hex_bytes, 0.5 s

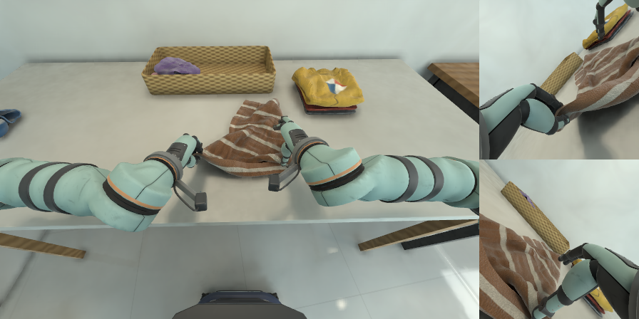R 102 332 287, -6 90 43, -11 -44 89, 81, tips 12 -10 103, 17 85 105, 3 89 106. L -103 336 249, 5 92 39, -13 39 -91, 0, tips 15 -36 103, 18 -48 105, 4 -45 103. Base. Head 0 34. Camera 399, 0 81 58, 100 0 0

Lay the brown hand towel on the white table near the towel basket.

8217847A48D77ED82A12E80285680A7FC7B08118007BF801800800800800800800FFF800800800800800800800800800800800800800800
